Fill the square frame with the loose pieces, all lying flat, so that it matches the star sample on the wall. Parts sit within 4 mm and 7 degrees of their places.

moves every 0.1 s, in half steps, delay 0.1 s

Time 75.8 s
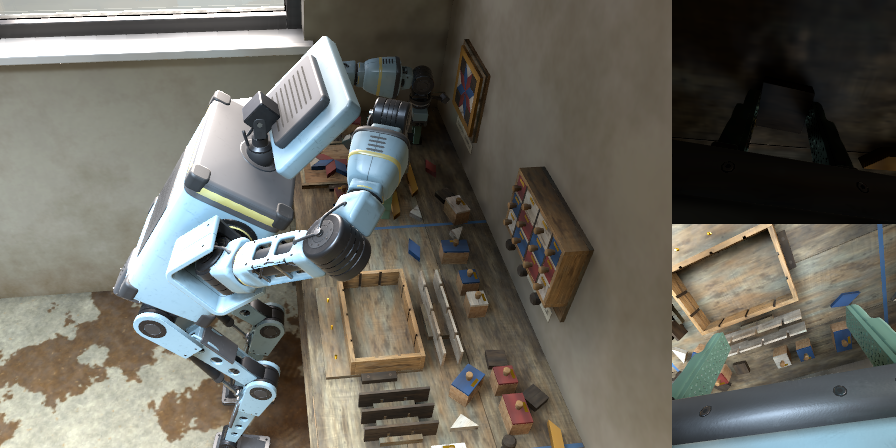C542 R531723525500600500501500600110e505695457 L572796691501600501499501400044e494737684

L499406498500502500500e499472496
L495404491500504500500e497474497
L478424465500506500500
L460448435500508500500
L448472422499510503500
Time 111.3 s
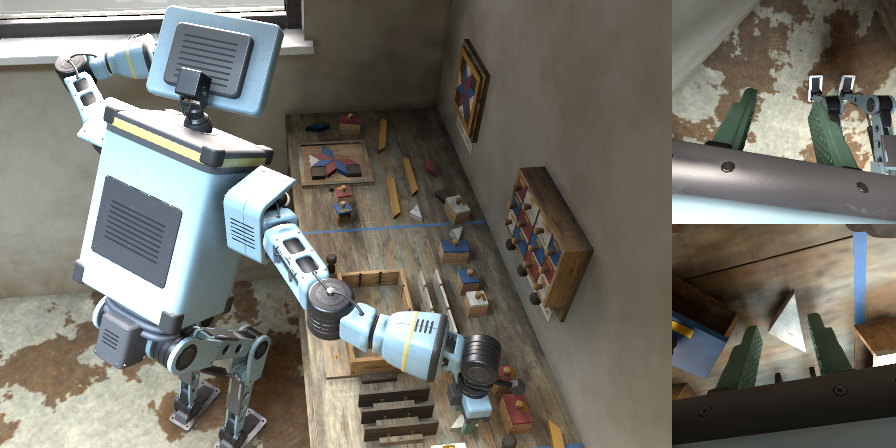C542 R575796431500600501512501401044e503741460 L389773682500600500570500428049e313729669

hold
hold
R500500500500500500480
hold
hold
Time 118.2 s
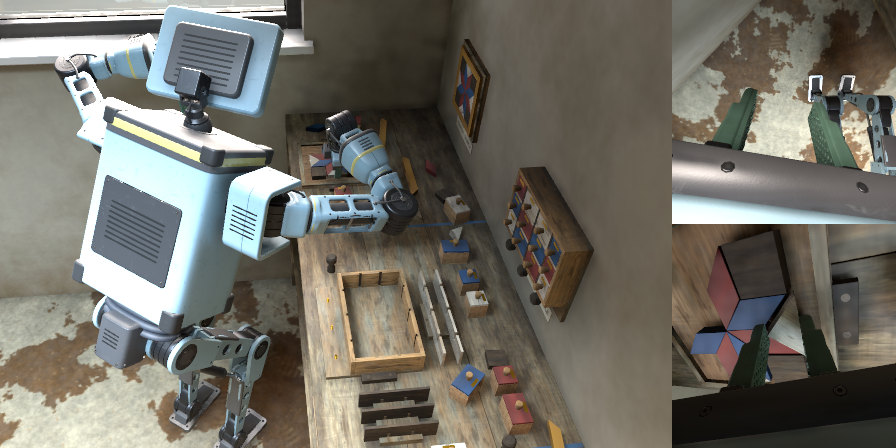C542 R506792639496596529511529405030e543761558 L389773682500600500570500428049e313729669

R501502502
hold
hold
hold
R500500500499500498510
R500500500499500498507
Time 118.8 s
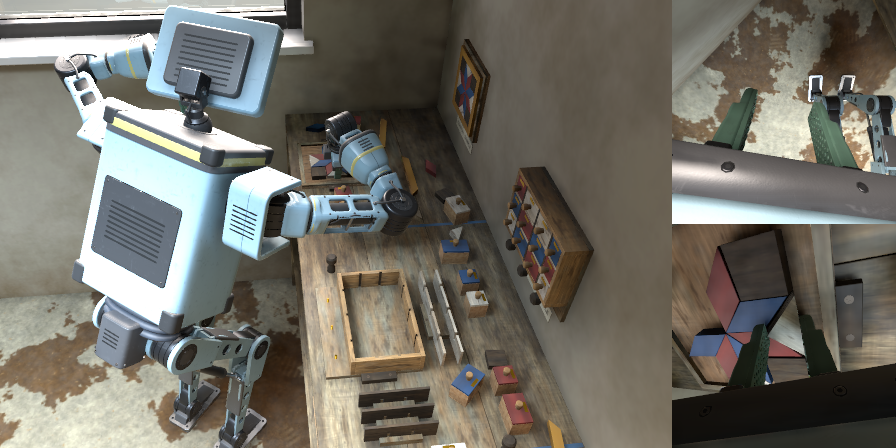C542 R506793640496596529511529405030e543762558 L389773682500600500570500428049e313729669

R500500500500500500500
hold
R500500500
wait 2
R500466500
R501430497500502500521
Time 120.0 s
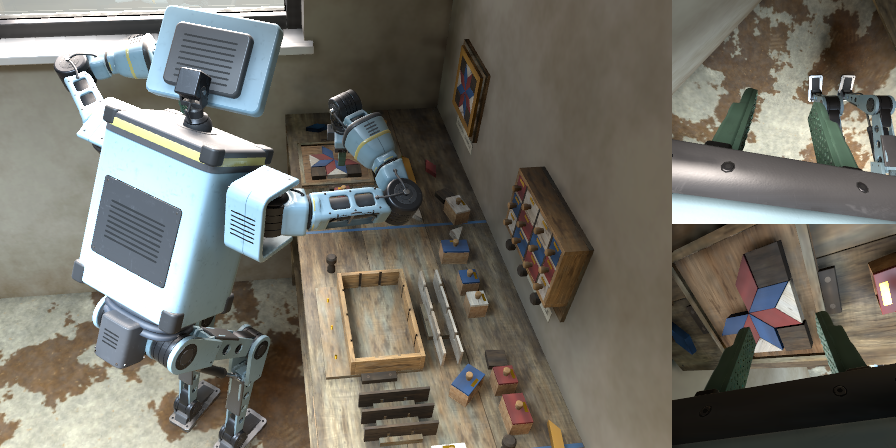C542 R510771632497595530500530405058e546752554 L388773682500600500570500428049e313729669

R561496390499528509500
R561502390499528509500
R562502387498528507500
R562500387498528507500
R560500388499528509500
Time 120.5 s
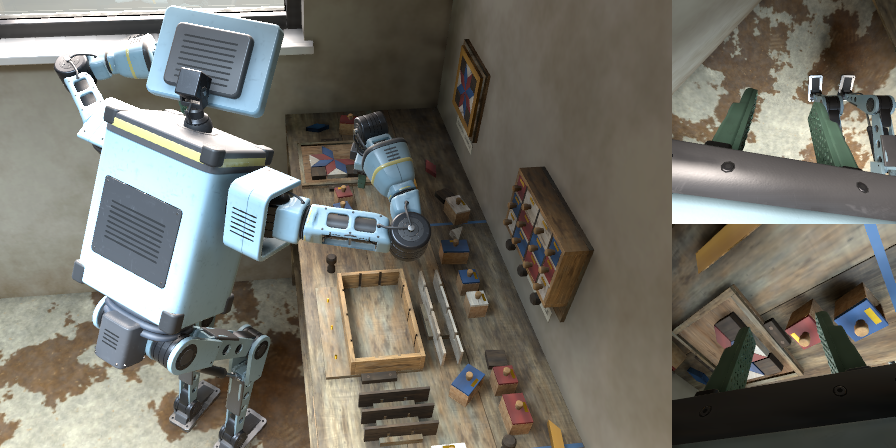C542 R527770602498595530472528408058e547747517 L389773682500600500570500428049e313729669

R562500387501530508500
R563498389500530506500
R562498387498528507500e419452394
R563500389499528509500e421466412
R563500389501528508500e425472430
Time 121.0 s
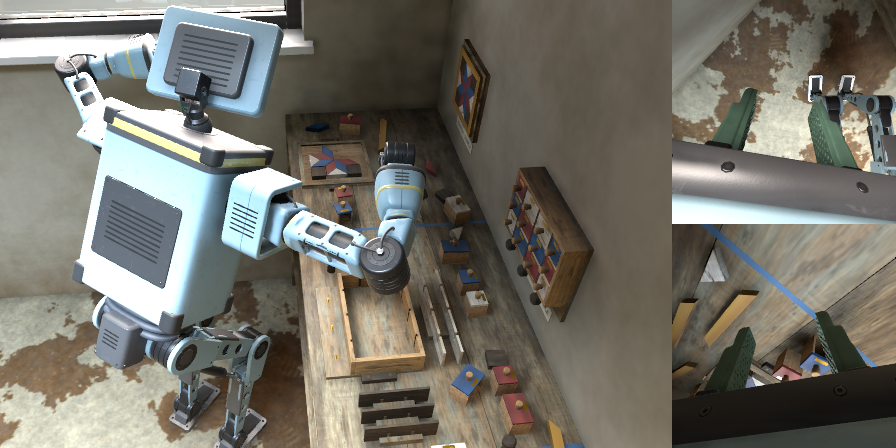C542 R543770572499595530447525419058e529733481 L388773682500600500570500428049e313729669

R560500388500528506500e432480444
R562500387498530507500
R562500387499528509500
R563500389499528509500
R562500387500528506500e469498481
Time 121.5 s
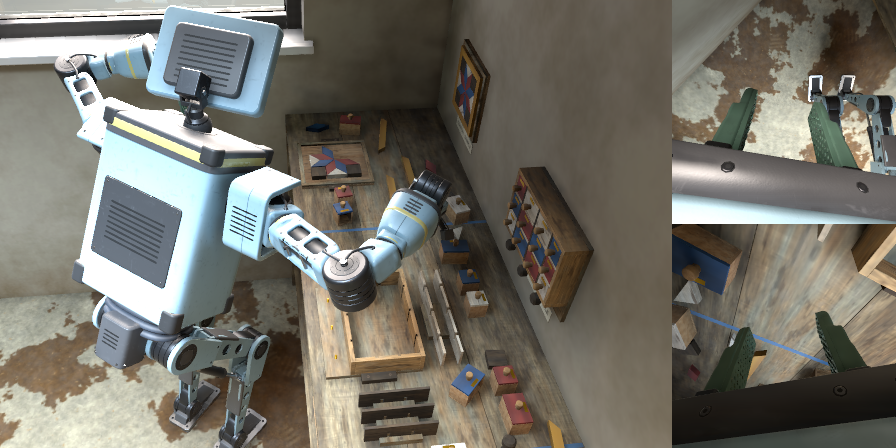C542 R560770542499595531426520436058e511727466 L388773682500600500570500428049e313729669

R560500388500528506500e479504486
R561500390499528509500e490498495
R563500389499530509500e501496502
R563502389498530507500e510502505
R561500390500528506500
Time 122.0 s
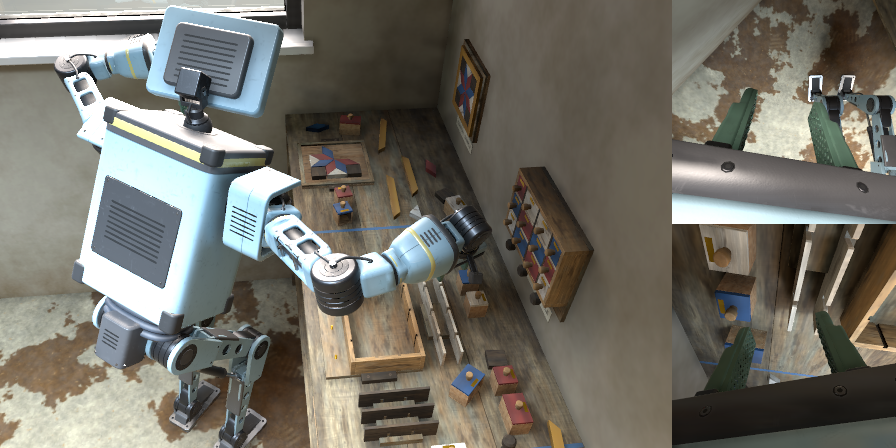C542 R577770512500595531410514458058e506727463 L389773682500600500570500428049e313729669

R560500388500528506500
R550502387498528507500
R539504386498526507500
R530510398500522506500
R527518414499518504500
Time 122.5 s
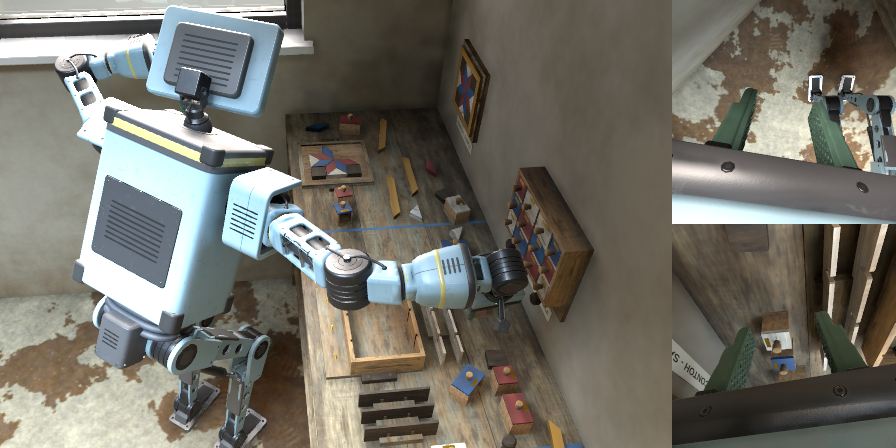C542 R590770481501595532402507482058e513727468 L389773682500600500570500428049e313729669

R528532432497516505500
R534558470497516505500
R537576503499514504500
R528572516499508503500
R517554513
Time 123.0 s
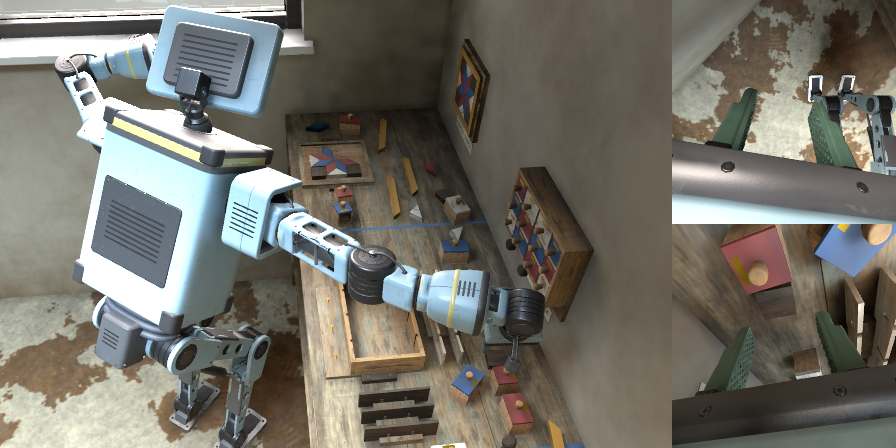C542 R598782467502595532400503498058e525733476 L389773682500600500570500428049e313729669

R506526506
hold
R500500500
hold
R499502503
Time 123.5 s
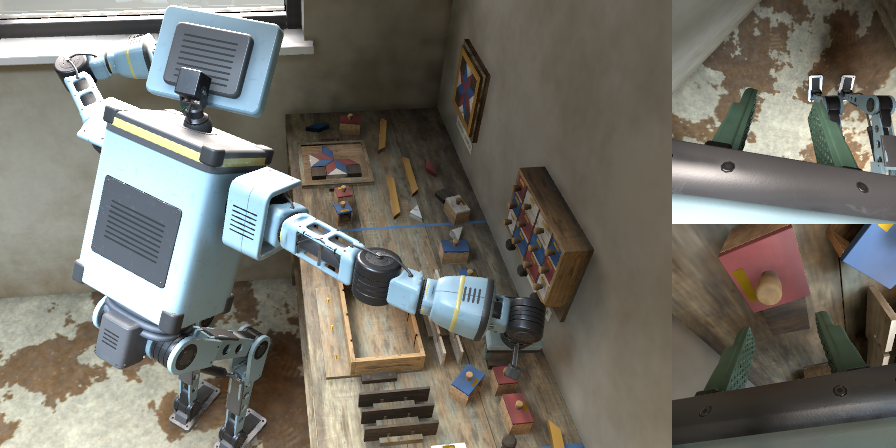C542 R600789469502595531400502499058e526736478 L389773682500600500570500428049e313729669

R499510509e493508492
R499518515
R498520520
R497520516
R499520509
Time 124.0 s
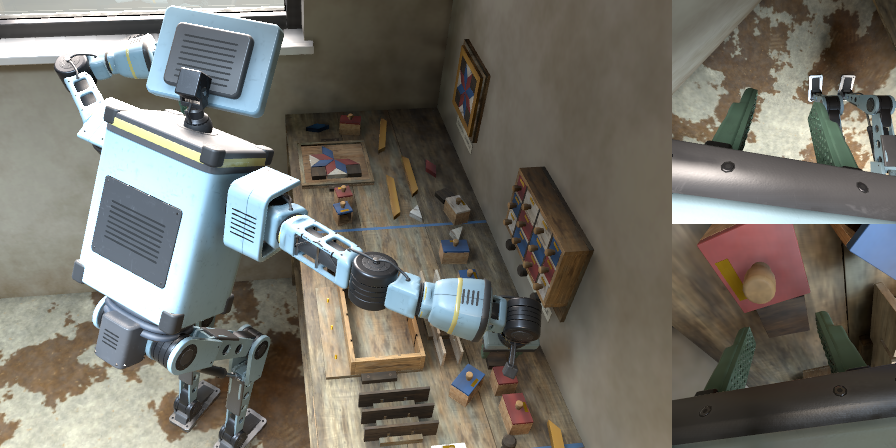C542 R600792472502595531400502499058e525737476 L389773682500600500570500428049e313729669

R499518503
R501512502
hold
hold
R500500500500500500480
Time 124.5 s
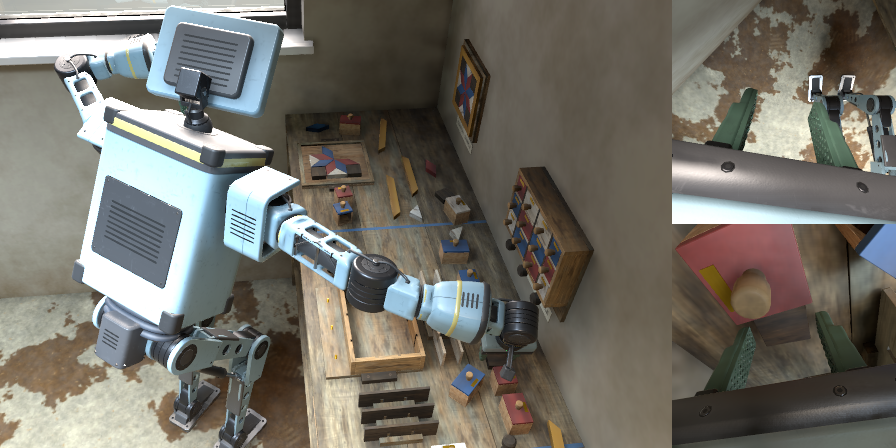C542 R600796473502595531400502499058e524738475 L389773682500600500570500428049e313729669

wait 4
R500500500500500500491
hold
hold
R498480473
R493456452
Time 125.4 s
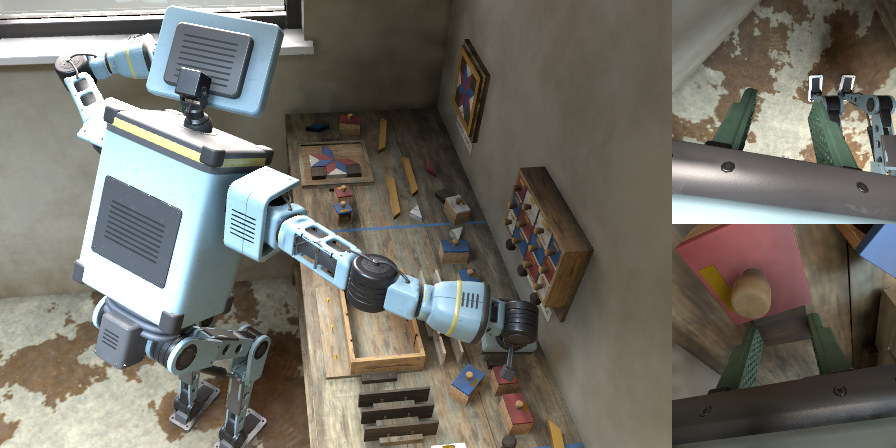C542 R600796473502595531400502499043e524738475 L389773682500600500570500428049e313729669

R481432462
R472414486500498500500
R465410503497496499500e453458465
R464422526497490497500e448462462
R472448564497486497500e452472469
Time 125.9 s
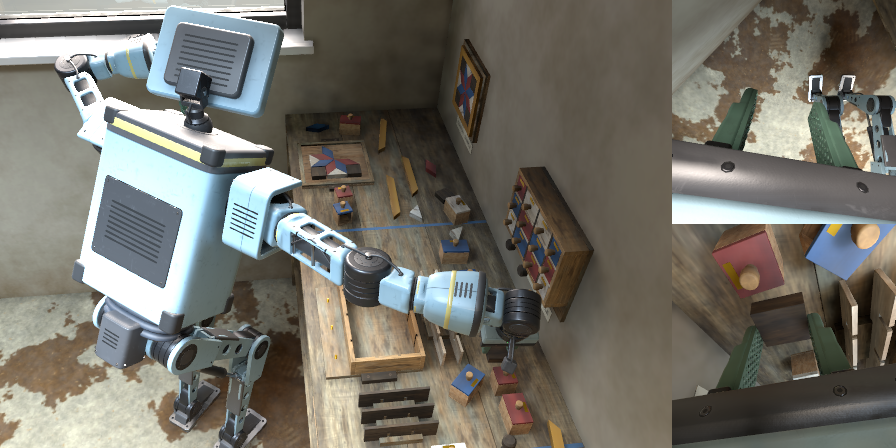C542 R594778467502595531400503497043e520731472 L389773682500600500570500428049e313729669

R483472590497486497500e469480481
R487488603497486497500e480488490
R485494604496484495500e487492494
R476498600496482495500e487494494
R468500595497482497500e487494494
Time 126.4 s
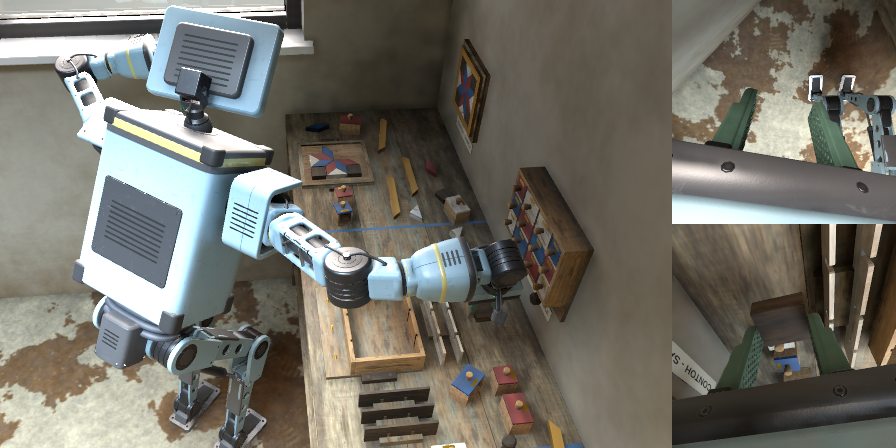C542 R589770489502596527402506483043e511725467 L389773682500600500570500428049e313729669

R459500593497482497500e490494495
R454500593497482497500e492494496
R452500593494482496500e498494501
R454500591494480496500e506496504
R452502593497480497500e514496510
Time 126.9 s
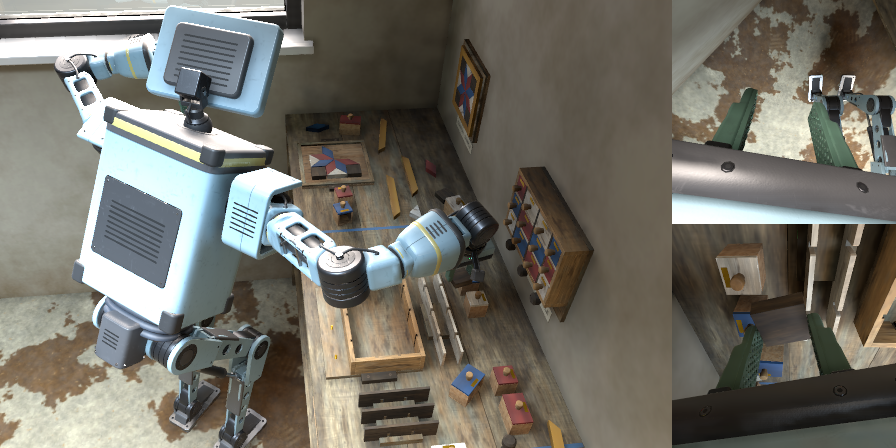C542 R578769514502597522406509467043e509723466 L389773682500600500570500428049e313729669

R452500591497482499500e519500513
R452500591495482497500e527504519
R452500593495480497500e535506524
R452500593495480497500e543512530
R454500591495482497500
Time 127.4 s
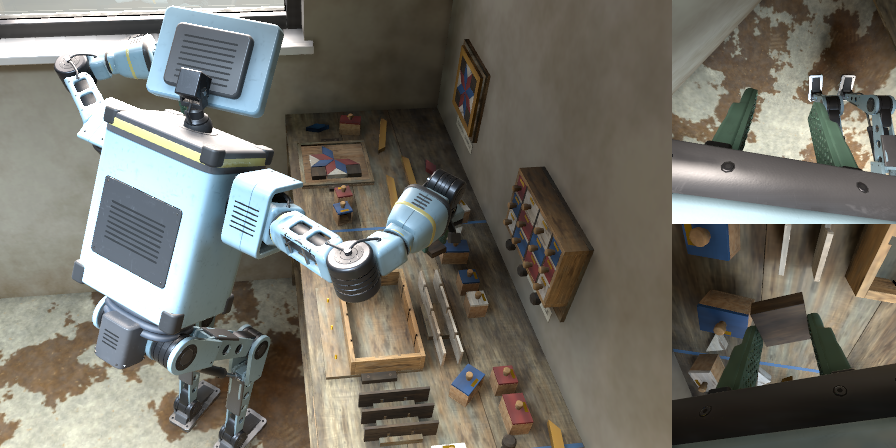C542 R565769539501598518414510450043e515724470 L388773682500600500570500428049e313729669

R454500591495482497500
R454500591496482499500
R452500591497480499500
R452500593497480497500
R452502593495480497500
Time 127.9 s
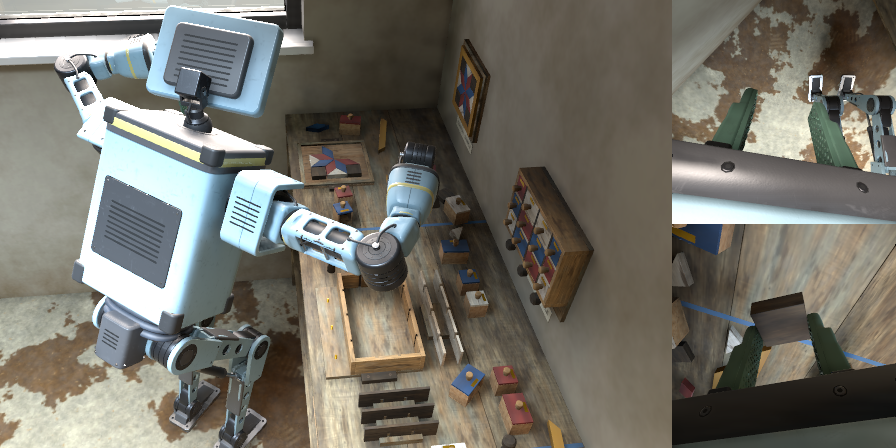C542 R552769564501599514424509436043e531730484 L389773682500600500570500428049e313729669

R452502591496482499500
R452500591496482499500e553574626
R452500593496482499500e539550628
R452500593495480497500e527522624
R452502593495480497500e517500612
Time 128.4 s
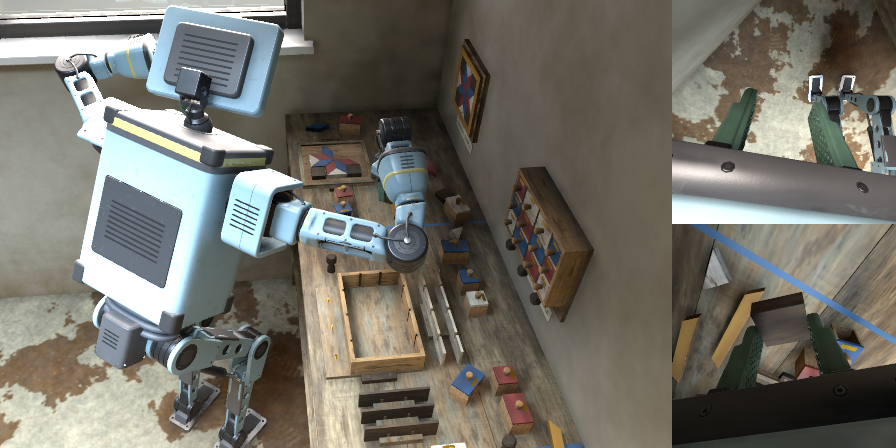C542 R539769589500600509436507423043e546749514 L389773682500600500570500428049e313729669

R452500591496480499500e509484606
R452500591496482501500e502470598
R452500591496482501500e497462594
R454500591496480499500e490456592
R453500589496480499500e483450590
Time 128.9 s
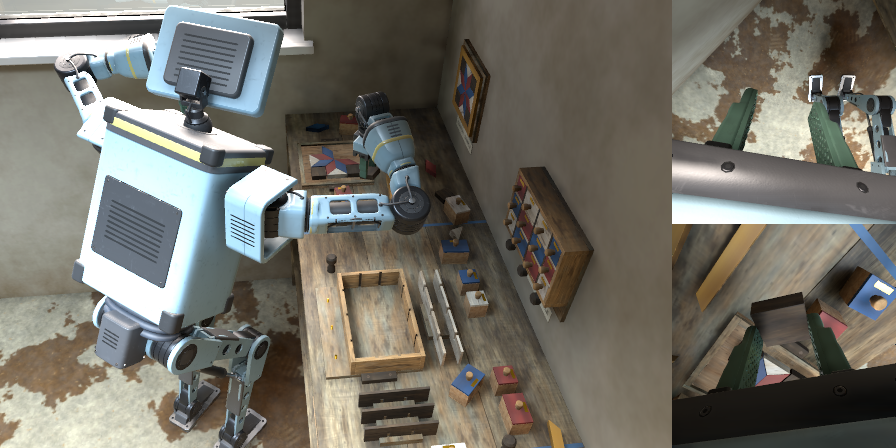C542 R526769614500600504451503413043e548744543 L389773682500600500570500428049e313729669

R456498584498482501500e478448581
R464500571498486501500e478456568
R473500553498490501500e481476550
R485500530500494500500
hold
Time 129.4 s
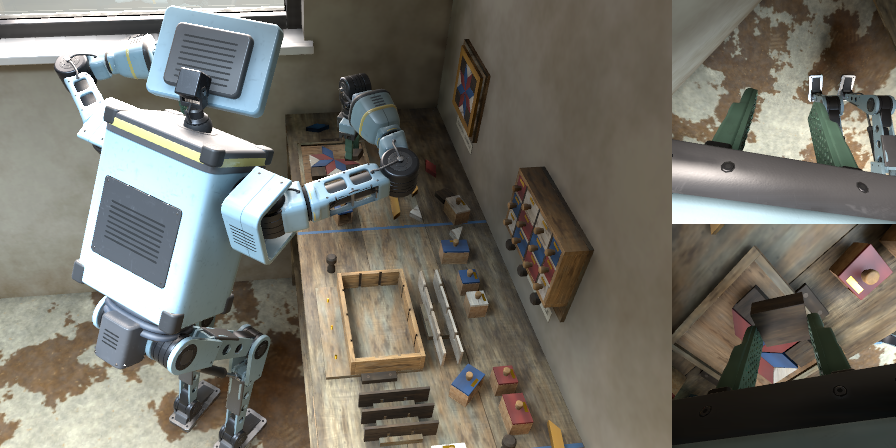C542 R516769634500600500465500406043e543733564 L388773682500600500570500428049e313729669

hold
hold
hold
hold
B500498504
B500494515
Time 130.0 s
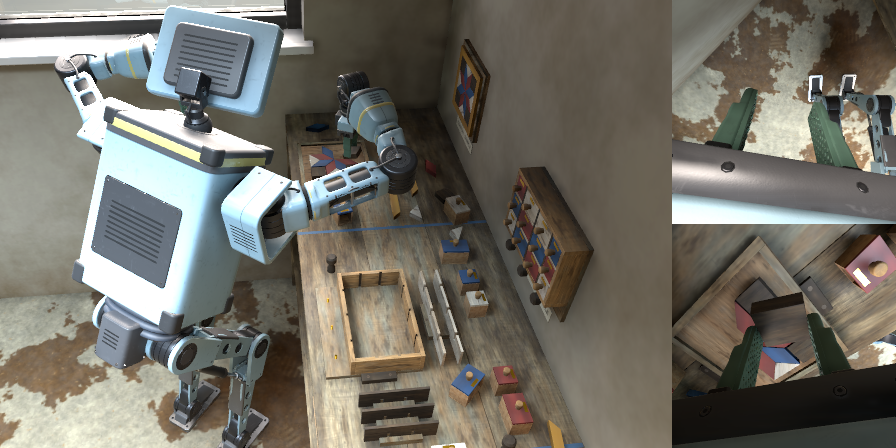C542 R515769635500600500466500406043e543733565 L389773682500600500570500428049e313729669

B500488532
B500482547
B501478559
B501475566
B501475568
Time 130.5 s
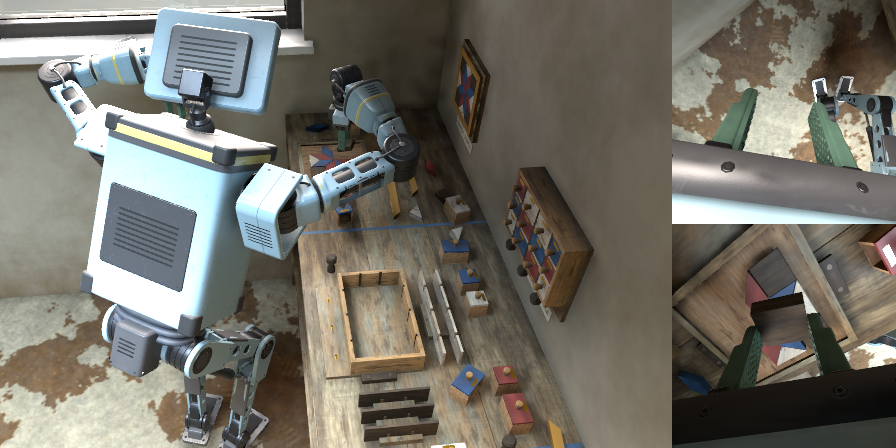C542 R509769646500600500479500402043e546733580 L378773675500600500578500438049e304729652

B501475567
B501478559
B500482549
B500487534
B500493518
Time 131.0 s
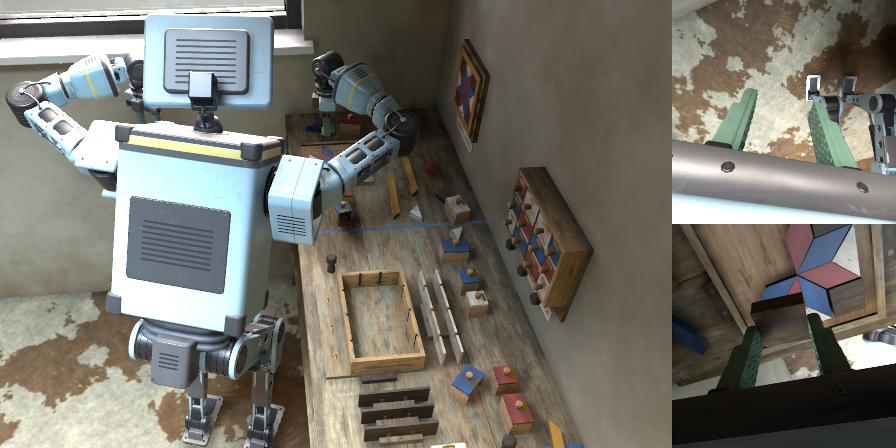C542 R496769662500600500502500400043e547733606 L361773661500600500591500458049e295729622

hold
hold
hold
hold
hold
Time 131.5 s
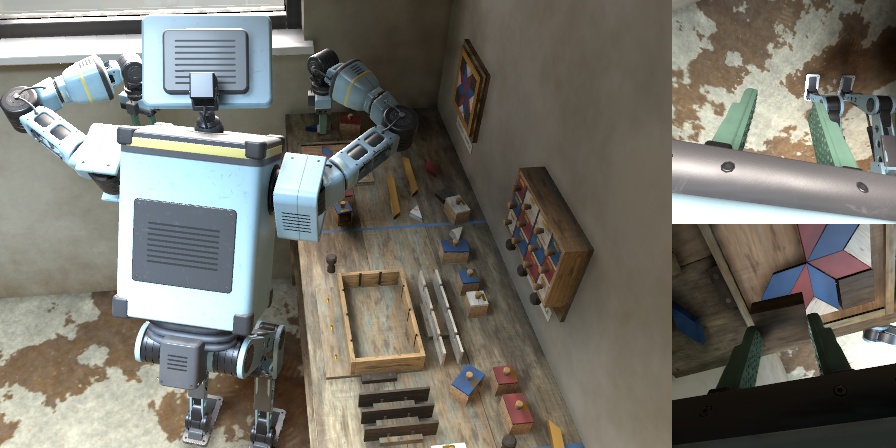C542 R494769664500600500505500400043e546733610 L359773659500600500592500460049e294729618

R493518504494498508500
R483534507488498516500
R482542508485498519500
R482540508486496521500
R480540509486496521500
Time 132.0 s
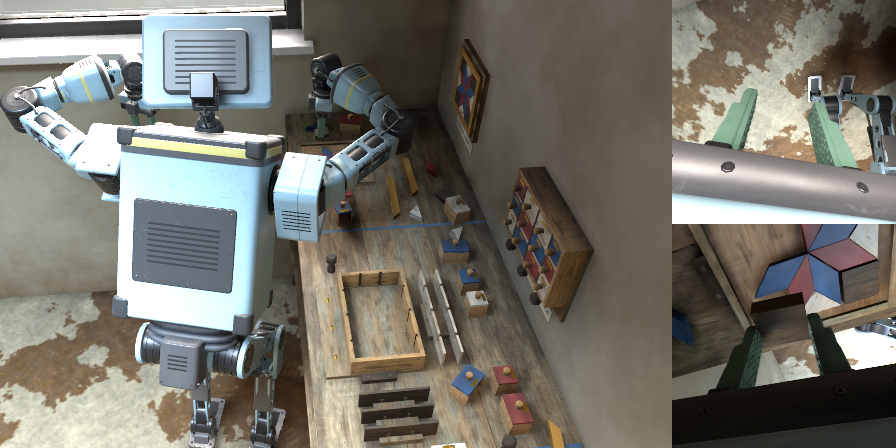C542 R491775666490599493506494400043e546737611 L359773659500600500592500460049e294729618

R480538509485498519500
R482538508487498519500
R483534507489498518500
R491520505493498511500
hold
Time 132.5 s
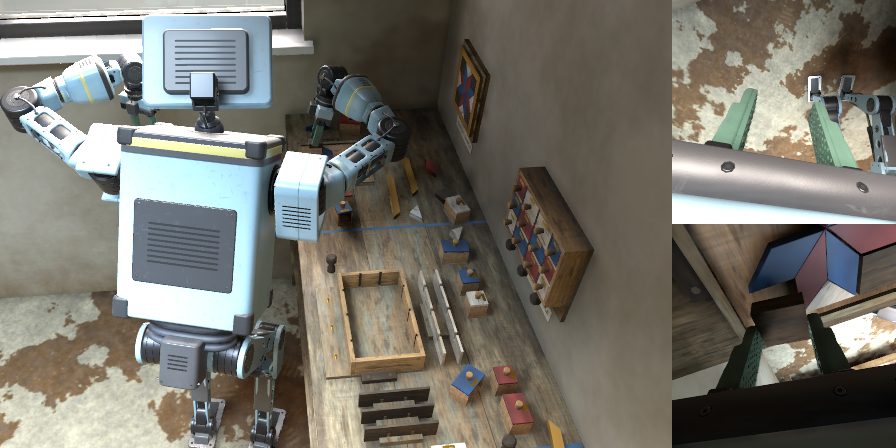C542 R486785668473594480511483402043e543745614 L359773659500600500592500460049e294729618

R500500500
hold
R500502500
R500506500
R500512500500498500500
R500518500
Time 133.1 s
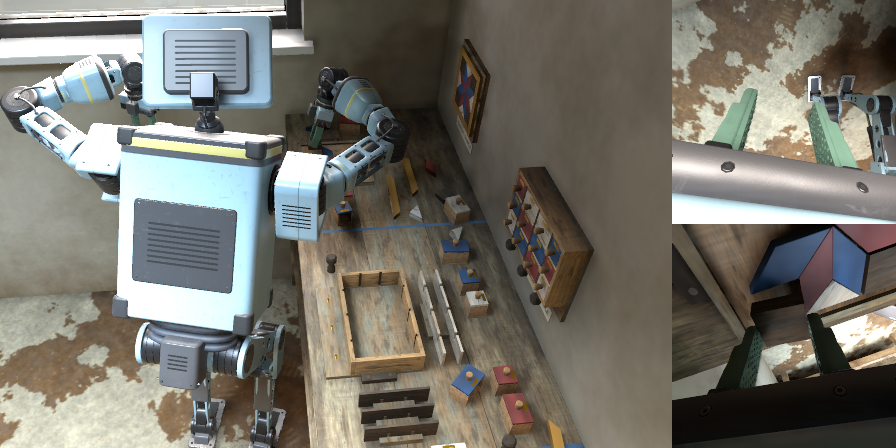C542 R486787668471594479512482402043e543746615 L359773659500600500592500460049e294729618

R500522500
R501520497
R505516496
hold
R504504499
